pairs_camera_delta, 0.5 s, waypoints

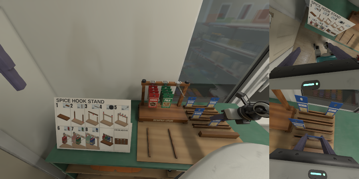R 521 183 601, 3 42 91, 100 2 -4, 58. L -303 7 171, 0 81 59, 87 -29 41, 128. Base. Head -30 36. Camera 1385, 0 -81 -59

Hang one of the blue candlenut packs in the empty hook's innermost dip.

R: position x=-21 y=-67 z=-47 grip=-4 | L: position x=+0 y=+0 z=+0 | base forward=+0 left=+0 turn_left=+0.0 | head pan=+0.1 tilt=+0.0
